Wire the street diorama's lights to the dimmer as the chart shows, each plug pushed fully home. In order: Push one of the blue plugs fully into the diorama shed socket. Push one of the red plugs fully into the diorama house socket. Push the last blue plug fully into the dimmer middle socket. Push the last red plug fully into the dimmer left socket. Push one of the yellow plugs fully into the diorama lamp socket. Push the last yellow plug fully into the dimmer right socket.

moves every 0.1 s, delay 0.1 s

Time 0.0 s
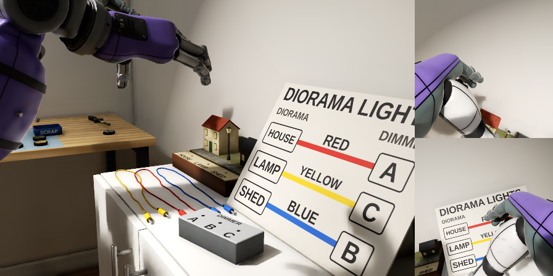C513 R485514411512562577598479502096t515488623i521606624m504606625r487607622e420554355 L448490533576560476461513409096t515512623i521394624m504394625r487393622e369508573

hold
B500502501
B499506502
B497512504
B496519506
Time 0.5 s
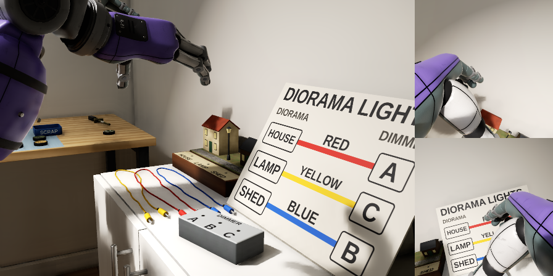C513 R484515413511562578598479502096t515488623i521606624m504606625r487607622e419554356 L448490535576560476461513409096t515512623i521394624m504394625r487393622e368508574

B495525508
B494529509
B493532510
B493534511
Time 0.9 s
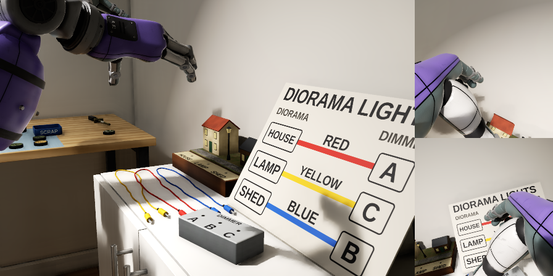C513 R478514425510562578598479505096t515488623i521606624m504606625r487607622e415554366 L438490546577560478464513408096t515512623i521394624m504394625r487393622e359508582

B492536512
B492536512
B493535511
B494532510
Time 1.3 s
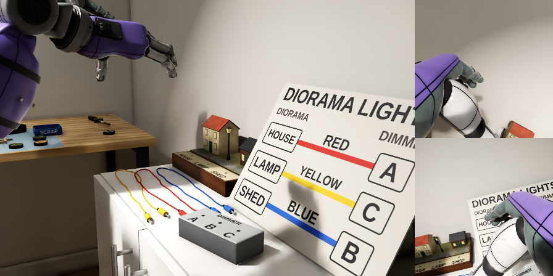C513 R469514442507562578597479508096t515488623i521606624m504606625r487607622e409554380 L425490562578560481467513406096t515512623i521394624m504394625r487393622e345508595

B494528509
B495524508
B496519506
B497512504
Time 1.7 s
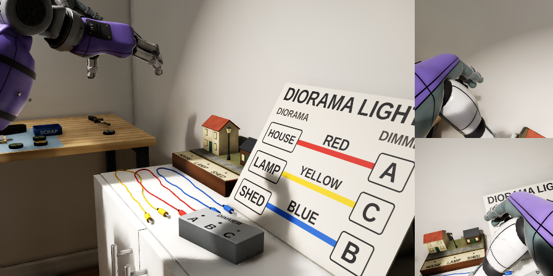C513 R462514454505562578597479510096t515488623i521606624m504606625r487607622e403554392 L415490573578560483469513406096t515512623i521394624m504394625r487393622e333508605

B499505502
hold
hold
hold
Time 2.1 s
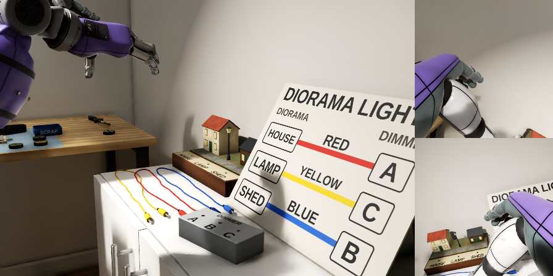C513 R461514457505562578597479511096t515488623i521606624m504606625r487607622e401554395 L414490575578560483470513406096t515512623i521394624m504394625r487393622e330508607

hold
hold
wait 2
Ri499500500m500490500r500497501
Ri497500500m500466493r500476499
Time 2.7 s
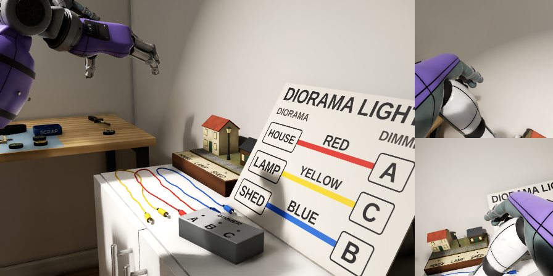C513 R461514457505562578597479511096t515488623i521606624m504606625r487607622e401554395 L414490575578560483470513406096t515512623i521394624m504394625r487393622e330508607

Ri495500500m501445471r501442481
Ri495500500m502451457r502440455
Rm502473462r503462450
Rm501492480
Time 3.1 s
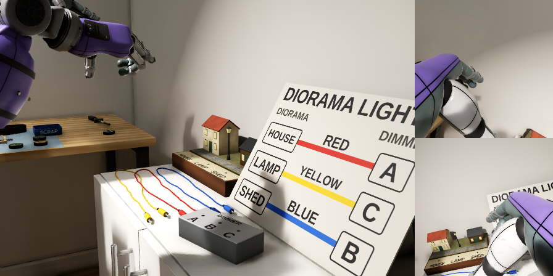C513 R461514457505562578597479511073t515488623i516605624m505547590r489543591e401554395 L414490575578560483470513406096t515512623i521394624m504394625r487393622e330508607

Rm501498492r501500485
Rm500500495r500501494
Rm500500496
hold
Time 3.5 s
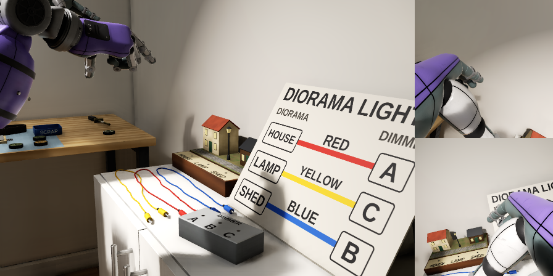C513 R461514457505562578597479511071t515488623i515605624m506543576r490540567e401554395 L414490575578560483470513406096t515512623i521394624m504394625r487393622e330508607

R500499501501500500500
R499498504503499502500
R497496509506498504500
R496493514510496506500e501498499
R495489519514495509500e501497498
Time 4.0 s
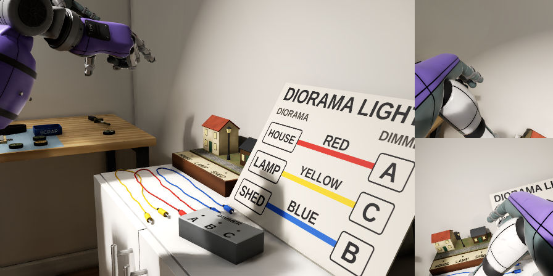C513 R460513459502559581598482511071t515488623i515605624m506543575r490540566e402554396 L414490575578560483470513406096t515512623i521394624m504394625r487393622e330508607

R493486522518494512500e502497499
R491483524522493516500e502498501
R490480525525491520500e503498501
R491475525528490525500e504497501
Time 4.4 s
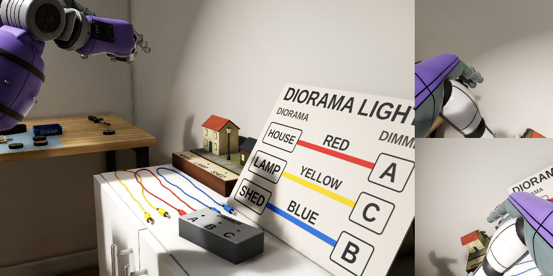C513 R457507468486536592598496517071t515488623i515605624m506543575r490540566e403553395 L414490575578560483470513406096t515512623i521394624m504394625r487393622e330508607

R492473522529490531500e504497501
R495471519531489536500e504497501
R500470515533488542500e504497501
R508470510534487548500e504496500
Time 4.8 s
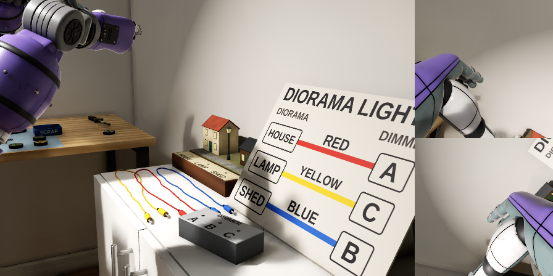C513 R452493478466484593589527537071t515488623i515605624m506543575r490540566e405551395 L414490575578560483470513406096t515512623i521394624m504394625r487393622e330508607

R516473505534486553500e504495500
R527479501535485559500e504496501
R538488497535485563500e504496501
R551499494538485567500e505496502
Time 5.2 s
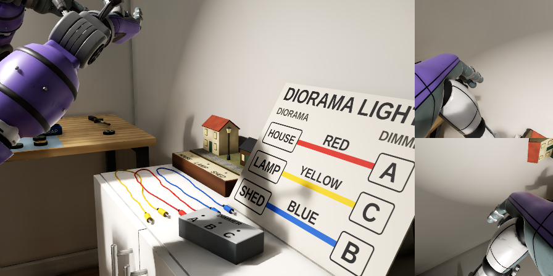C513 R460480480488424564543554572071t515488623i515605624m506543575r490540566e407549396 L414490575578560483470513406096t515512623i521394624m504394625r487393622e330508607

R561511490540488566500
R567520487541493562500
R564526486538500553500
R558530488535505546500
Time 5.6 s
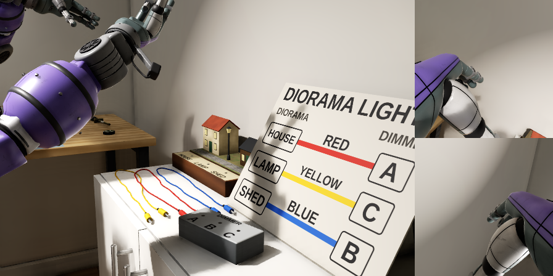C513 R487482474561423520488516598071t515488623i515605624m506543575r490540566e410549399 L414490575578560483470513406096t515512623i521394624m504394625r487393622e330508607

R552535492532508542500
R544541500528508540500
R534545509524507538500
R525549518522507539500
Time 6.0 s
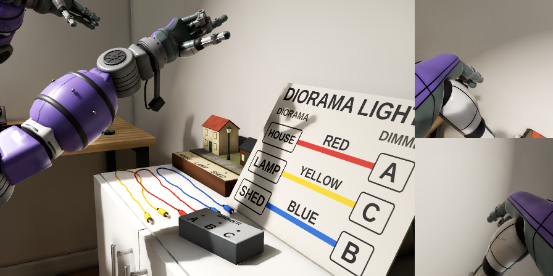C513 R511499470596474487503466594071t515488623i515605624m506543575r490540566e416552408 L414490575578560483470513405096t515512623i521394624m504394625r487393622e330508607

R515549524519506538500
R506547526516506536500e517499529
R500545523512507534500e515496525
R495542514509508532500e512495522
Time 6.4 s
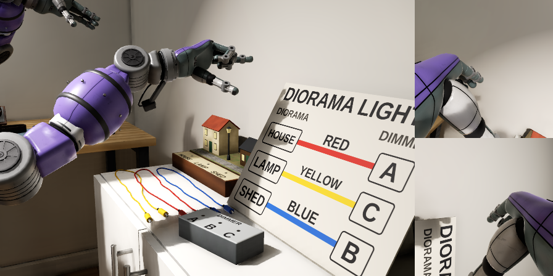C513 R518522479592533479535451580071t515488623i515605624m506543575r490540566e423553421 L414490575578560483470513405096t515512623i521394624m504394625r487393622e330508607

R492540504508510530500e508496518
R490538495506512528500
R489535488504513526500
R488530484503512524500
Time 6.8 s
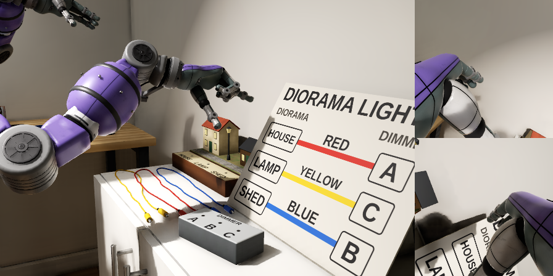C513 R514541481565571474565465567071t515488623i515605624m506543575r490540566e426552428 L414490575578560483470513406096t515512623i521394624m504394625r487393622e330508607

R487527483503511521500
R486523484502510519500
R487519488501508516500
R489515490501507513500
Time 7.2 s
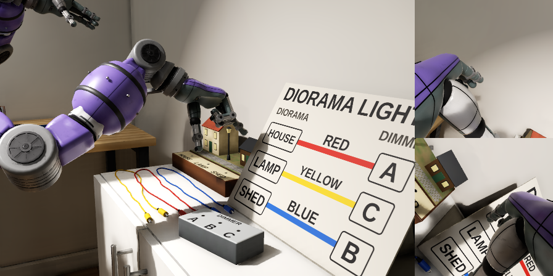C513 R508554474535588468583486554071t515488623i515605624m506543575r490540566e427552431 L414490575578560483470513406096t515512623i521394624m504394625r487393622e330508607

R491510493500505509500e500503505
R493507496500504507500
R496504498
hold
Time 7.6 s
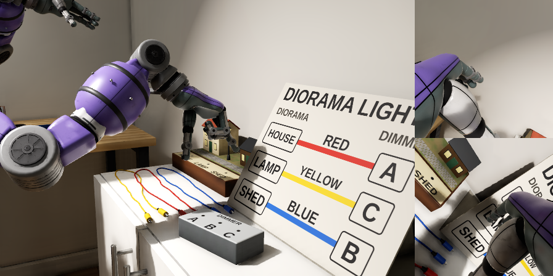C513 R503559471519593467588499547071t515488623i515605624m506543575r490540566e427553432 L414490575578560483470513406096t515512623i521394624m504394625r487393622e330508607

hold
hold
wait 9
R502508500498500498500t500503501i500491502
R504516500495501495500t500508502i500486502
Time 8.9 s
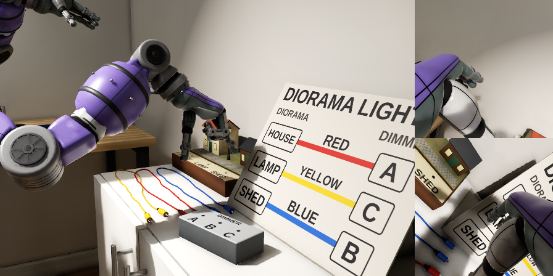C513 R503559471518592467588500547071t515488623i515605624m506543575r490540566e427552432 L414490575578560483470513406096t515512623i521394624m504394625r487393622e330508607

R504520499493501494500t500511501i500484501
R504519500493500493500t500512501i500488500
R504520500494500493500t500510500i500489500
R504520500495501494500t500510500i500488500
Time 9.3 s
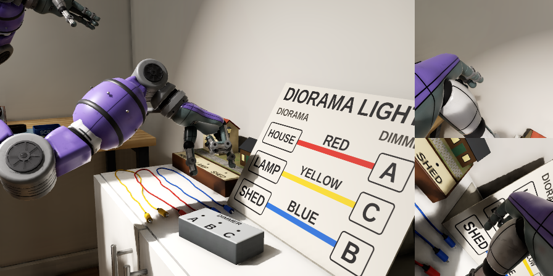C513 R505567470526587458588496546049t515501625i515587625m506543575r490540566e424556431 L414490575578560483470513406096t515512623i521394624m504394625r487393622e330508607

R503519499495501495500t500510500i500488500
R503521500495500495500t500510500i500488500
R503520500496500496500t500509500i500488500
R502519500497500497500t500509500i500494500
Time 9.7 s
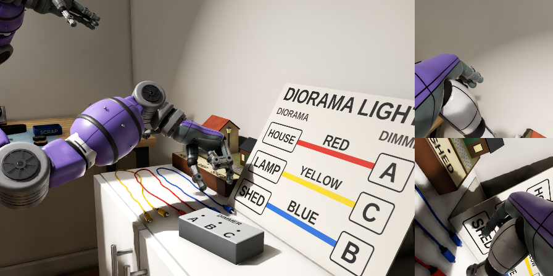C513 R507576470532582452588493546030t515513625i515572626m506543574r490540566e421560431 L414490575578560483470513406096t515512623i521394624m504394625r487393622e330508607

R502511500498500498500t500509500i500494500
Rt500511500
R500500500t500504499i500494499
Rt501517495i502482494m500500498r500500498
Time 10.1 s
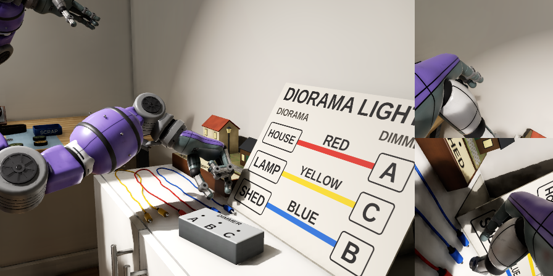C513 R508580470534580450588492546015t515524625i515565626m506543574r490540566e420562431 L414490575578560483470513406096t515512623i521394624m504394625r487393622e330508607

Rt500504500i500501500m500501500r500500499
Rt500508498i501495498m500500499
Rt501514496i502489496m500500497r500500497
Rt499498501i499506501m500500501r500500501
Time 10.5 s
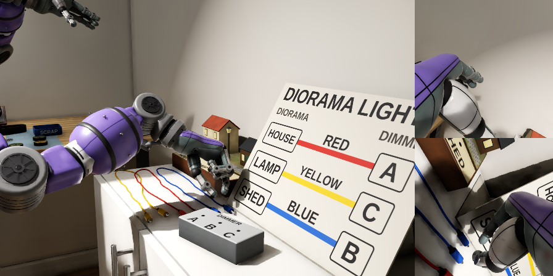C513 R507580470534580450588492546002t516533623i516557623m506544574r490540565e420562431 L414490575578560483470513406096t515512623i521394624m504394625r487393622e330508607

R501501500i498511503
R504505502t499491503m500500502
R508509504
R509513504
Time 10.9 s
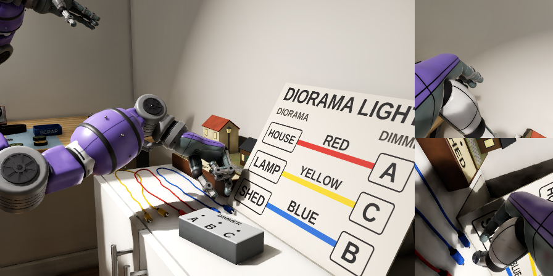C513 R509581470534580450588492546008t515530624i515563625m506544574r490540566e420562431 L413490575578560483470513406096t515512623i521394624m504394625r487393622e330508607

R508514504500499499500
R504514503
R501513501
R500511500
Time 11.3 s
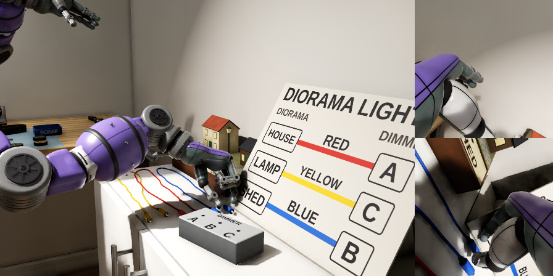C513 R511587472535579450588491547009t515529625i515563625m506544574r490540566e420562434 L414490575578560483470513406096t515512623i521394624m504394625r487393622e330508607

R500509500
R500506500
R499505499500500501500
R500505499
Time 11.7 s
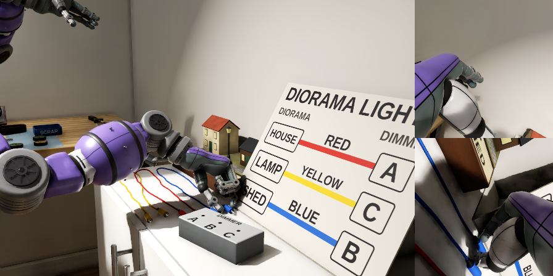C513 R511589472535579450588491547008t513530624i515563625m506544574r490540566e419563434 L413490575578560483470513406096t515512623i521394624m504394625r487393622e330508607

Rt503499500i499502500
Rt504498501i500502501
Ri500503501
Rt504501501i500500501
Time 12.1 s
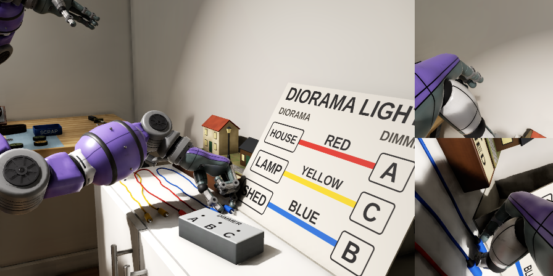C513 R511589472535579450588491547008t512530624i515563625m506544574r490540566e419563434 L413490575578560483470513406096t515512623i521394624m504394625r487393622e330508607

Rt503505500i501495500
hold
Rt503506500i501493500
Rt503506500i500494500
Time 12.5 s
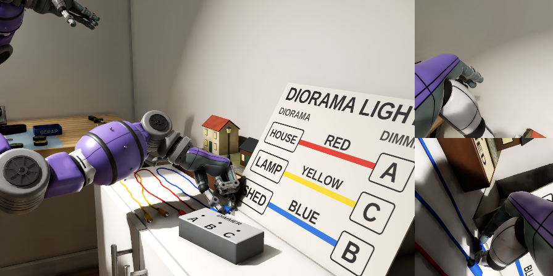C513 R511589472535579450588491547003t512533624i516559626m506544574r490540566e419563434 L413490575578560483470513406096t515512623i521394624m504394625r487393622e330508607

R500504499t503506500i500494500
Rt503504499i500495498
Rt504507498i502492497m500500498r500500498
Rm500500497r500500497
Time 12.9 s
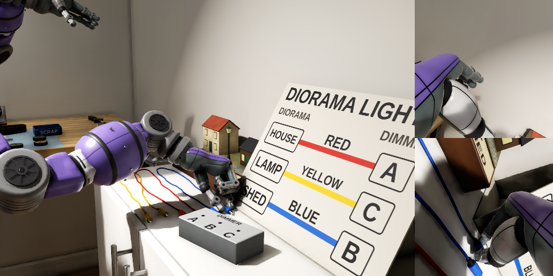C513 R511589472535579450588491547001t512534625i516557626m506544574r490540566e419563434 L413490575578560483470513406096t515512623i521394624m504394625r487393622e330508607

Rt504509498i502491498m500500497
Rm500500497r500500497
hold
Rt503508498m500500497r500500497
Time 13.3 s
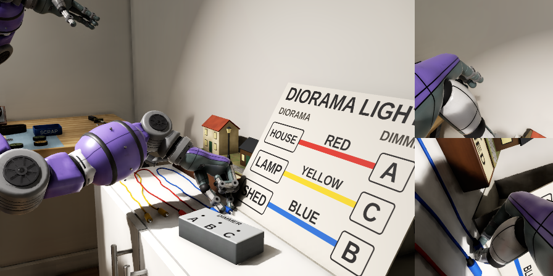C513 R511589472535579450588491547000t513535625i516556627m506544570r490540562e419563434 L413490575578560483470513406096t515512623i521394624m504394625r487393622e330508607

R499504499t503510497i501490496m500500497
R499499500t503512496i501488495m500500497r500501497
R499492502500499501500i502487495m500500497
R499480507501497499500m500500497r500501497
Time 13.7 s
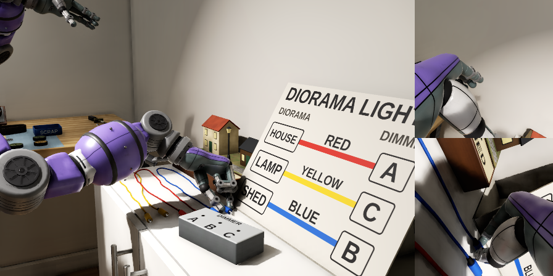C513 R511589472534580450588491547000t513535625i516556626m506544567r490541559e419564434 L414490575578560483470513406096t515512623i521394624m504394625r487393622e330508607

R499472514501495498500t502509497i501491497r500501498
R497471525501493498500t502507498i501494498m500501499r500501499
R496473535502491498500m500500501r500500501
R495480542502490497500m500500502r500500502
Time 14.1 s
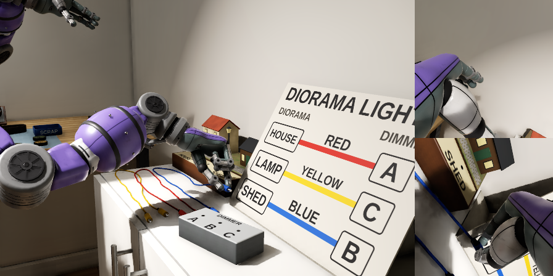C513 R510577480541579455583488554001t513535624i516556626m506544564r490542557e421561435 L414490575578560483470513406096t515512623i521394624m504394625r487393622e330508607

R495490542502490497500m500500503r500499502
R496503532502492498500
R498512518501495499500e499502504
R499515508
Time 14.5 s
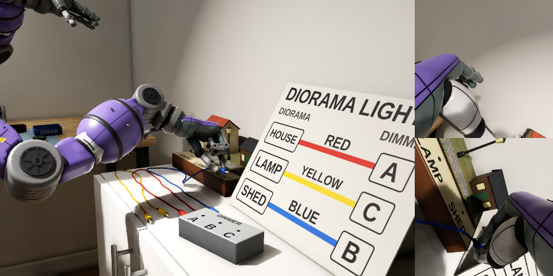C513 R508575495549579462575484564001t513535624i516556626m506544567r490541559e423561442 L413490575578560483470513406096t515512623i521394624m504394625r487393622e330508607

R500511502t501506499i500495499r500500501
R500507501t500502500i500498500
Rt500499500i500501500r500500499
Rt500498500r500500499
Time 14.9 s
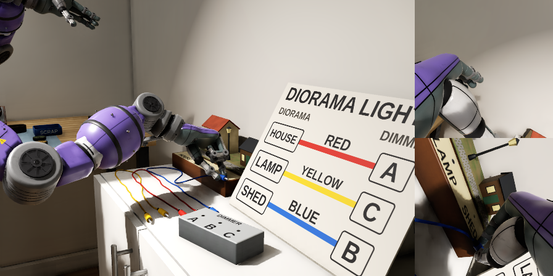C513 R508579497549579463575484565001t512534625i516557627m506544567r490541560e422562442 L413490575578560483470513406096t515512623i521394624m504394625r487393622e330508607

Ri500502499
Rt501498500i500503500
Rt501496500i500504500
hold
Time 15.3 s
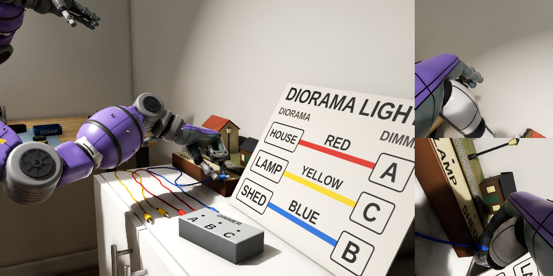C513 R508579497549579463575484565005t512532625i516559626m507544568r490541559e422562442 L414490575578560483470513406096t515512623i521394624m504394625r487393622e330508607

Rt501499500i500503500m500500501r500500502
Rt501501500i499502500m500500502r500499504
Rt502502500r500499505
Rm500500502
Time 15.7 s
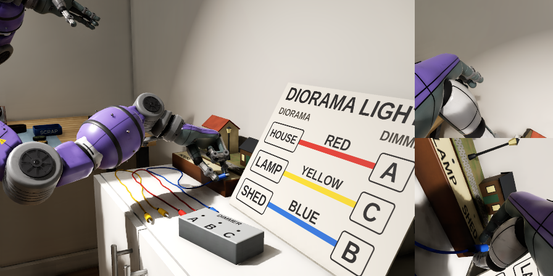C513 R508579497549579463575484565008t513530625i516562626m507544569r490541562e422562442 L414490575578560483470513406096t515512623i521394624m504394625r487393622e330508607

Rm500500502r500500502
Rm500500502
Rm500500502
R500500500500499499500t500501499
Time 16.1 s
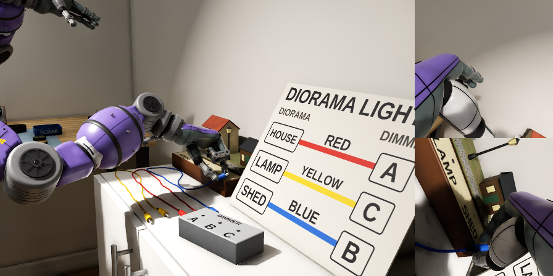C513 R508579497549579463575484564008t514530625i515563626m507544571r490540564e422562442 L414490575578560483470513406096t515512623i521394624m504394625r487393622e330508607

R499501499497494497500m500499501
R497502499495489495500t501502499
R496502499494487494500t500501500
R496502499494487494500
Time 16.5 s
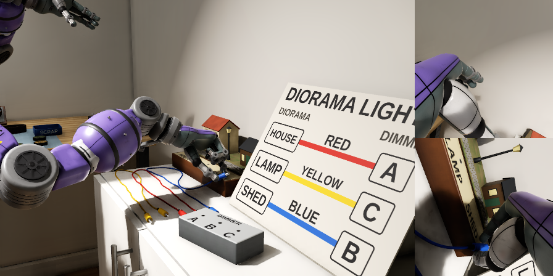C513 R508579496557574465567483573006t515532624i515563626m507543573r490540564e421563439 L414490575578560483470513406096t515512623i521394624m504394625r487393622e330508607

R497502499493487494500m500500501r500500501
R497502499493487495500
R497502499494486495500i500499499r500500501
R497502498495487494500m499500501r500500501
